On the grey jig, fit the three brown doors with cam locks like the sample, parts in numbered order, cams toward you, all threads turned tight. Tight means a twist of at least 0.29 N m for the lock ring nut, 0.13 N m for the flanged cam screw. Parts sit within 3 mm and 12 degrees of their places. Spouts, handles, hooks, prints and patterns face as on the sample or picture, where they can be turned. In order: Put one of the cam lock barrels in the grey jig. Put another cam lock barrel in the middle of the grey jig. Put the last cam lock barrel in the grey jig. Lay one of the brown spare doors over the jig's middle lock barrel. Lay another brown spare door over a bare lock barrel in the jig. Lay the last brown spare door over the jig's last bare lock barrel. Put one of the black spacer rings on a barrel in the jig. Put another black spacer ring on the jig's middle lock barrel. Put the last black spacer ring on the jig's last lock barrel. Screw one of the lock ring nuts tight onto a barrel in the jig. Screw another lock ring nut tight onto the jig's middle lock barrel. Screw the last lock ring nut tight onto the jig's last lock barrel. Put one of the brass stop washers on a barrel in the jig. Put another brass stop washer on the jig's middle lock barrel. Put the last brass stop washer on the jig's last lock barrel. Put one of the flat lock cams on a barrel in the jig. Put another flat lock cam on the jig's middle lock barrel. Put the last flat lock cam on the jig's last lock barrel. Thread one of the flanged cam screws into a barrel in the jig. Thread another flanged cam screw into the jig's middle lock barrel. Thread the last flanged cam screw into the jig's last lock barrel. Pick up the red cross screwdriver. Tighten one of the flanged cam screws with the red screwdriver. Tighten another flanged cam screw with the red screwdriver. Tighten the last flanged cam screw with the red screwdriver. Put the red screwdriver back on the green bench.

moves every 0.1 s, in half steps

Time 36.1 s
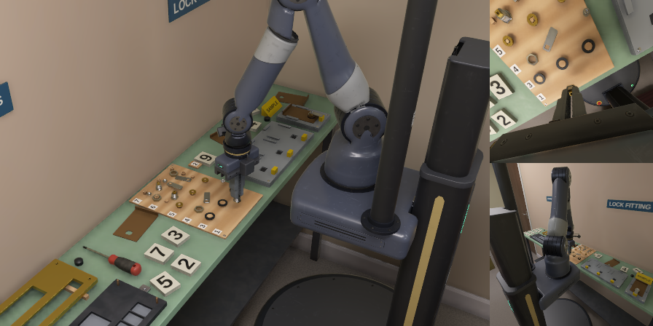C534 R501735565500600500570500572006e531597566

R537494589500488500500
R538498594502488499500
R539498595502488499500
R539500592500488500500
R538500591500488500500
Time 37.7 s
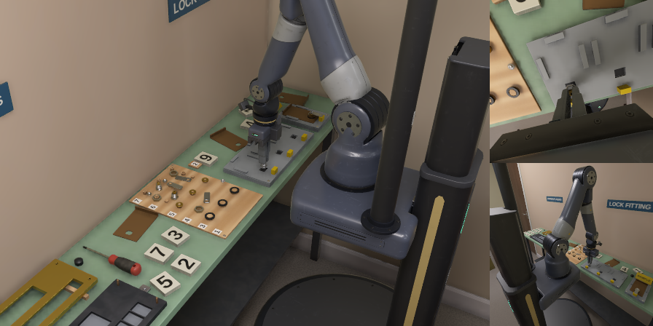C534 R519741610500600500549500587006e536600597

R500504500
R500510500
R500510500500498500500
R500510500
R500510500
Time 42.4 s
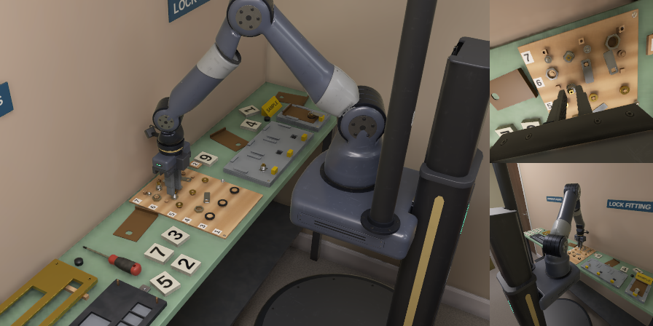C534 R459744577500600500546500589019e507616573

hold
R501502502
R503500500500500500480
hold
hold
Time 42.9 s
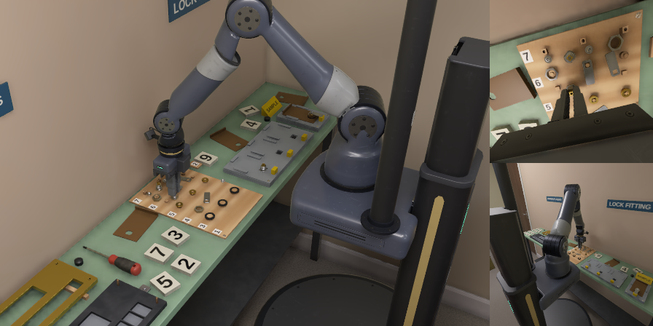C534 R459745577500600500544500590007e506617573

hold
hold
hold
R501484502
R501470502
R508458504
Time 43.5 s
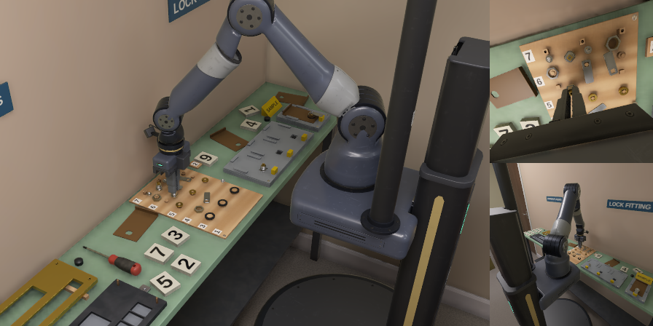C534 R458742577500600500544500590006e508615573

R518456512
R537464528500502500500
R556478543
R570488553
R579494559500502500500
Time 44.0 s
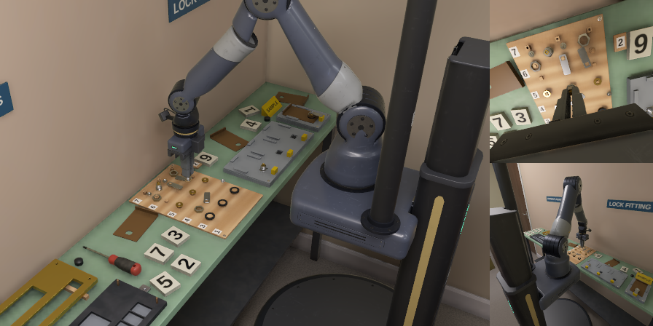C534 R470735586500600500545500589006e518607577

R583498561
R583498561
R583498561
R584498562499502498500
R583498561
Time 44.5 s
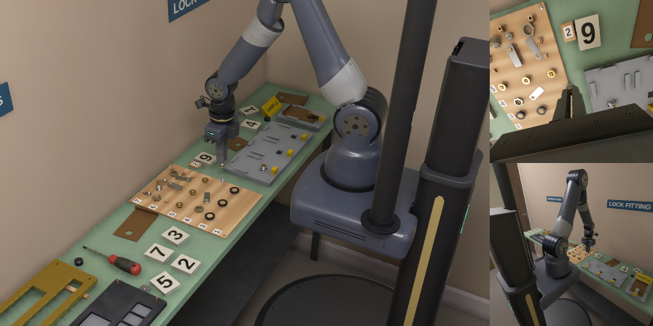C534 R492734602500600500546500589006e528601587

R580500560
R580500560
R583498561
R583498561500502500500
R582500562
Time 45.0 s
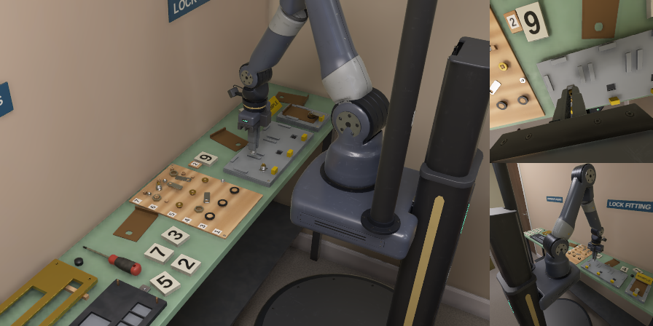C534 R514734619500600499547501588006e540598597

R576502558502502499500
R573504553
R555512542
R539522531
R522526516500502500500
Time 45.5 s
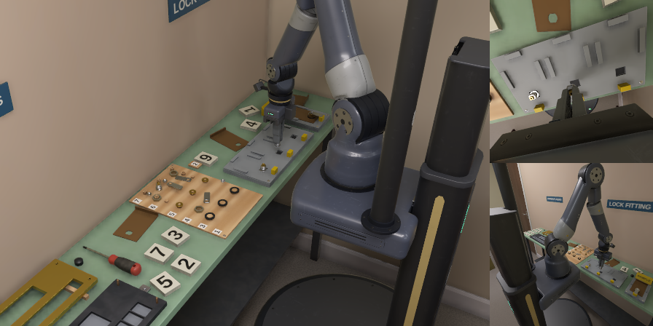C534 R531737631500600500548500588006e547600607

R507524507
R500516500
hold
hold
hold
R500500500
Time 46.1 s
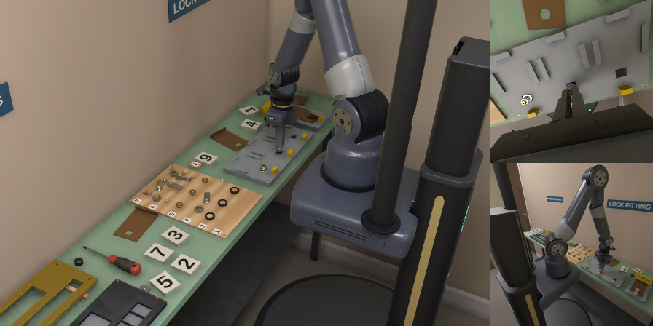C534 R532741632500600499549500587006e546602610

R500506500
R500510500
R500510500
R500510500
R500510500
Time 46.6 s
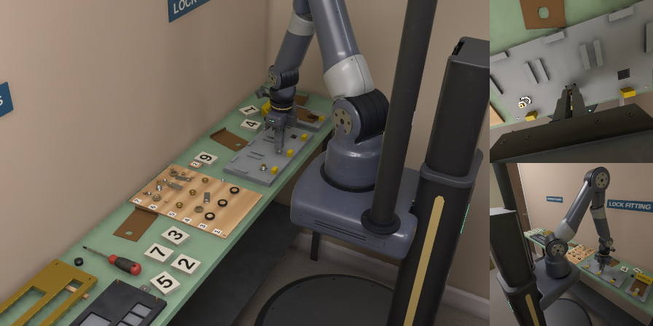C534 R532743632500600499549501587006e545604612

R500508500
R500500500
hold
hold
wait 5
R500502500501498502510
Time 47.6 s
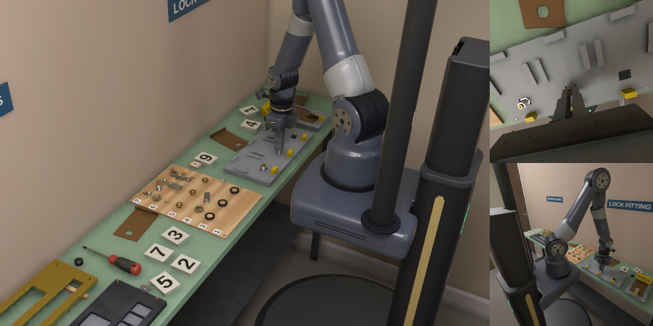C534 R532744632500600500548500587008e544604613

hold
R502502499500500500500
hold
hold
hold
R502488499500494500500
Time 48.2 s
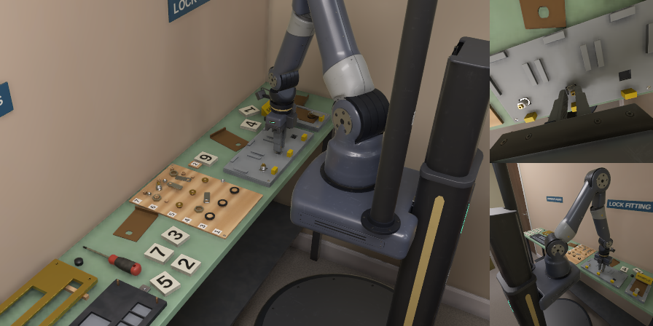C534 R531744632500600500548500588016e544604613

R495476496500486500503
R476476488500484500500
R456484477500484500500
R439492467500484500500
R428496461501484502500
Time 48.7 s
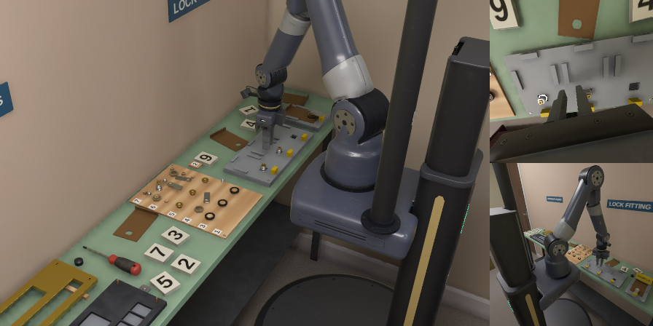C534 R521739627500600500534500594019e541601606

R417498454501484502500
R407498449501484502500
R405500450498484501500
R404500449498484501500
R404500449500484503500
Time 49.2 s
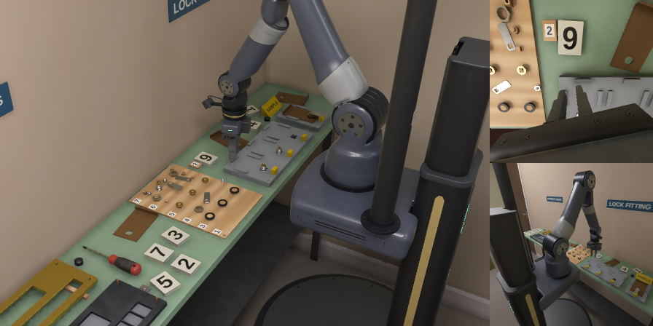C534 R495739613499600501519499598019e528604595

R405500450501484502500
R404498449500484500500
R405500450498484501500
R402500450500482503500
R405500450501484502500
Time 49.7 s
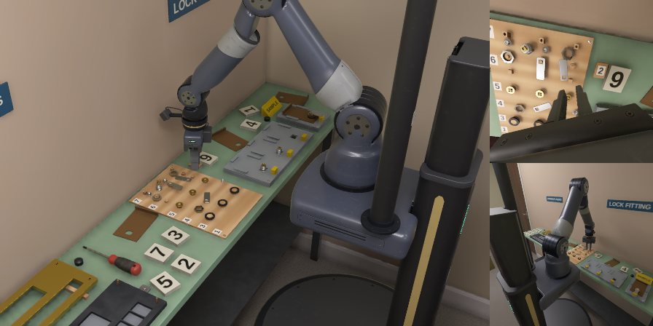C534 R469739599499600501503499600019e516610586

R408498451501484502500
R417500456500484503500
R430502461498484501500
R443502469500484500500
R462504481501486502500
